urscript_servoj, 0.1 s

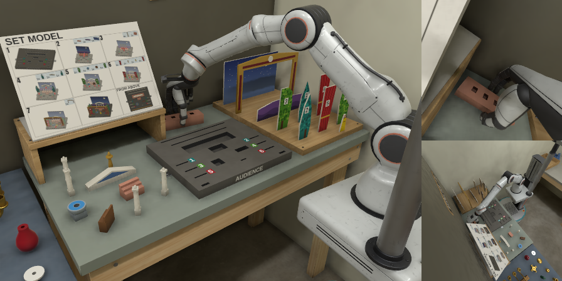R joints -18 47 71 -36 34 32, 830 222 841, 1 0 -100, 100 -6 1, 69, tips 21 21 176, 34 112 178, 9 112 177, -14 57 94, -30 56 84. Torso joints 456. Base. Camera -344 761 1436, 76 -44 -48, -50 -86 1
servoj([-0.3167, 0.8160, 1.2416, -0.6198, 0.5926, 0.5643])
rq_move(125)
set_thumb([0.021, 0.021, 0.176])
set_index([0.034, 0.112, 0.178])
set_middle([0.009, 0.112, 0.177])
set_ring([-0.014, 0.057, 0.094])
set_little([-0.030, 0.056, 0.084])
set_torso([0.456])
set_base([0.000, 0.000, 0.0000])

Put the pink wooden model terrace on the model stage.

servoj([-0.3159, 0.8176, 1.2393, -0.6190, 0.5932, 0.5624])
rq_move(138)
set_thumb([0.021, 0.027, 0.176])
set_index([0.034, 0.107, 0.178])
set_middle([0.009, 0.108, 0.177])
